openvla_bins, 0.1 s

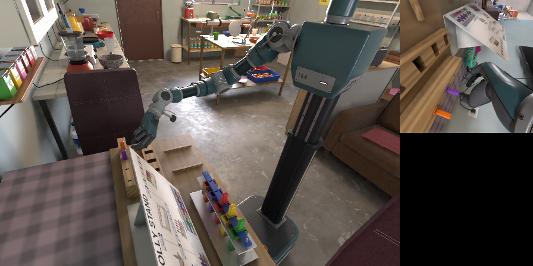R -256 44 824, -76 64 6, 40 55 -73, 21, tips 15 29 124, 24 64 125, 6 65 125, -10 40 66, -21 39 59. Camera 673, 6 -81 -58

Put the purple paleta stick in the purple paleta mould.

121 133 129 128 128 128 63 128 128 128 128 128 128 128 128 128 128 128 128 128 128 128
